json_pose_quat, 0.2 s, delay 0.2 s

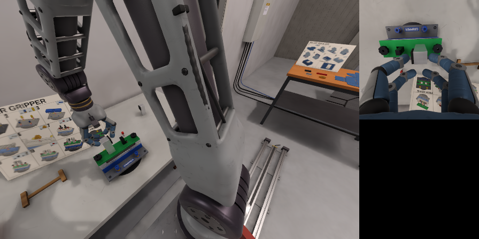R 709 102 182, -1 -1 -100, 1 100 -1, 39, tips 18 -27 146, 18 28 147, -18 14 143, -18 -14 143. Base. Camera 258 129 564, 51 -54 -66, -73 -69 0
{"arm": {"position": [0.709, 0.102, 0.182], "rotation": [0.003, -0.004, -1.000, 0.004], "gripper": 0.039, "thumb": [0.018, -0.027, 0.146], "index": [0.018, 0.028, 0.147], "middle": [-0.018, 0.014, 0.143], "ring": [-0.018, -0.014, 0.143]}, "base": [0.000, 0.000, 0.000]}

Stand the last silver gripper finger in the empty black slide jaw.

{"arm": {"position": [0.713, 0.096, 0.206], "rotation": [0.003, -0.017, -1.000, 0.004], "thumb": [0.018, -0.028, 0.147], "middle": [-0.018, 0.027, 0.147], "ring": [-0.018, -0.027, 0.147]}}
